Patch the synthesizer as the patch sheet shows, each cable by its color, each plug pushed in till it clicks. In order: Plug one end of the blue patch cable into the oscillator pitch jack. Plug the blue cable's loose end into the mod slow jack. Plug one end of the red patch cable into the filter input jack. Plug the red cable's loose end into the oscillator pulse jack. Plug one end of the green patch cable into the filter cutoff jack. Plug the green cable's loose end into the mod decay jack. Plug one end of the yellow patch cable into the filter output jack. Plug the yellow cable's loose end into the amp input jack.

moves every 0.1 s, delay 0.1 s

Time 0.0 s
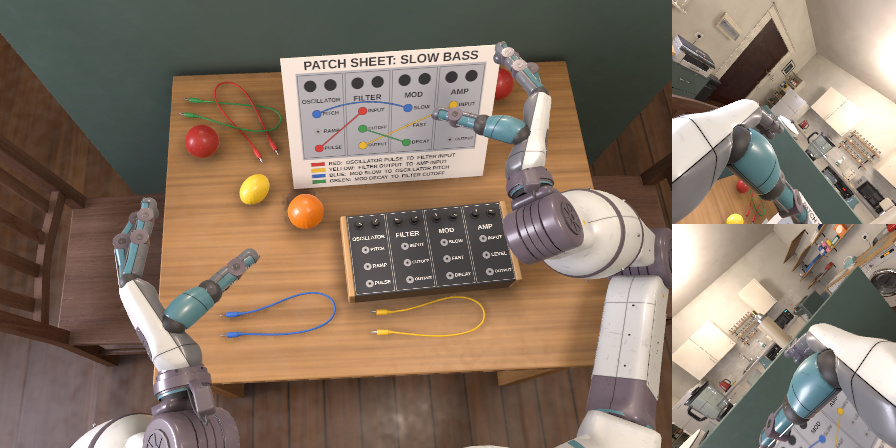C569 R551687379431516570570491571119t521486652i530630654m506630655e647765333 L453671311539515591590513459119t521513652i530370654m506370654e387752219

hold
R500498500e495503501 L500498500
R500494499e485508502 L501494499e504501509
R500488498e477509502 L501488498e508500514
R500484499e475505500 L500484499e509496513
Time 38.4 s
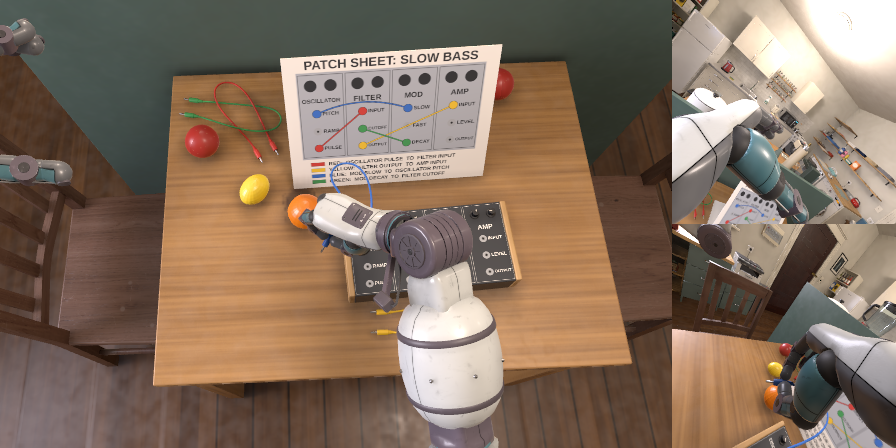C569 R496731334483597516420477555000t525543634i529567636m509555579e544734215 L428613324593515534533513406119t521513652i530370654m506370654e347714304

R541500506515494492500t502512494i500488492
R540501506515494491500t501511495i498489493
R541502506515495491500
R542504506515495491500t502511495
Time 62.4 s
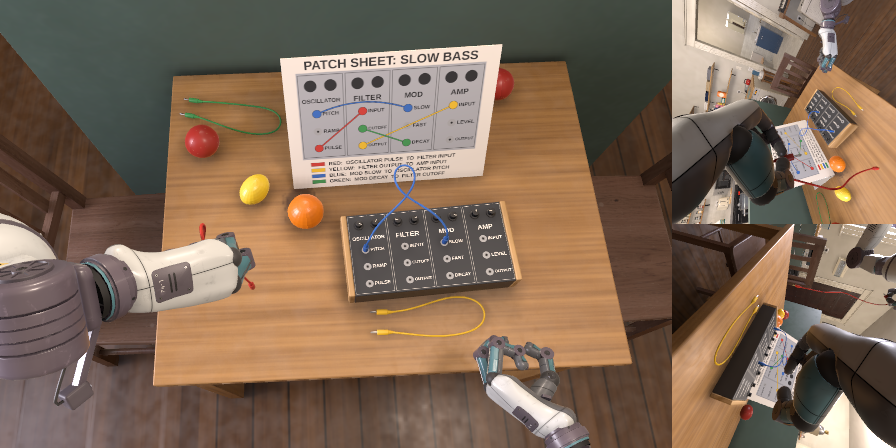C569 R574746291523534591403499524012t524536634i526581636m509554592e556756136 L458670306494582556401501487000t525456634i527433636m509444577e351689308

L499532500
L500537501
L503541502
L508540503
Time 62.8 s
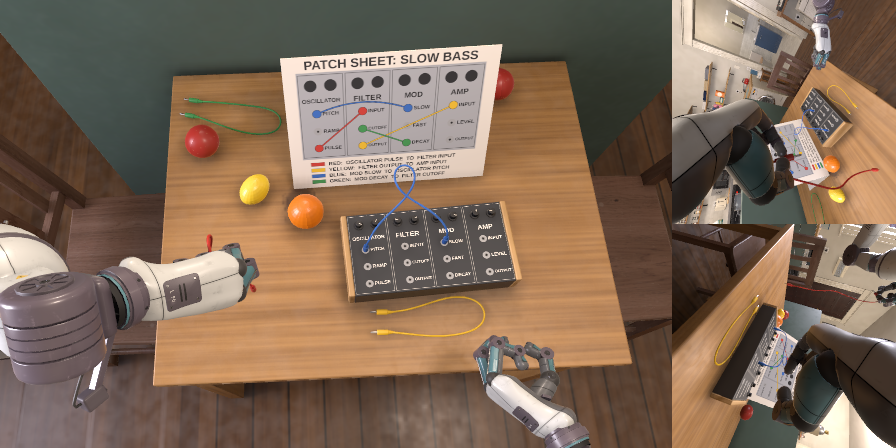C569 R574746291523534591403499524012t524536634i526581636m509554592e556756136 L458682307493582556401501487000t525456634i527433636m509444578e347697307

L515533506
L523525510501501500500
L530524514503502500500t501488494i502512493m500500501
L534527516505502500500t501486493i503514491
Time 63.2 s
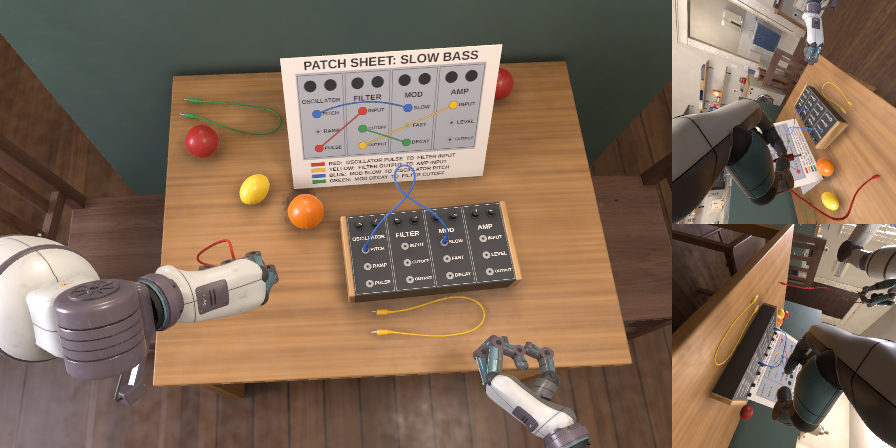C569 R574746291523534591403500524012t524536634i526581636m509554592e556756136 L464696309494582557401501487000t525456634i527433636m509444578e348706306

L536530517506503500500t502484492i504516490
L537531517507504500500t502482490i504517488e517514498
L537531517508504499500t502480489i504519487e517514497
L537530517508504499500t503478487i505521485e517515497
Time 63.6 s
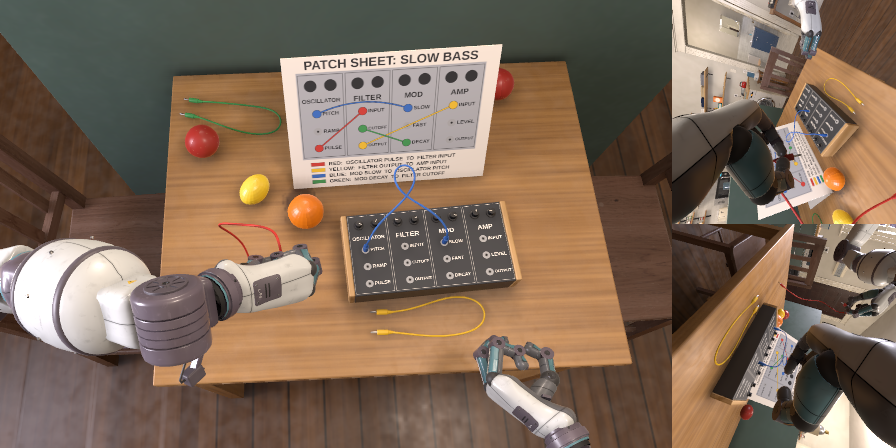C569 R574746291523534591403500524012t524536634i526581636m509554592e556756136 L480709317495578563400501491000t525456634i527433636m509444578e357713305

L538531517508505499500e518515496
L537531517508505500500
L537531517508505500500
L537531517509505499500
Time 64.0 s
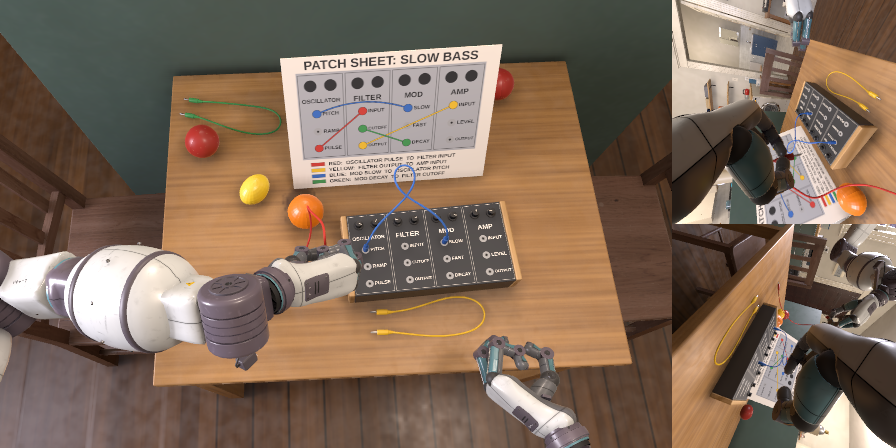C569 R574746291523534591403500524012t524536634i526581636m509554592e556756136 L496721325498570571400501497000t525456634i527433636m509444578e365718304

L537531518509505499500
L537531517508505499500
L537531517508504500500
L537531518508504500500e524510493
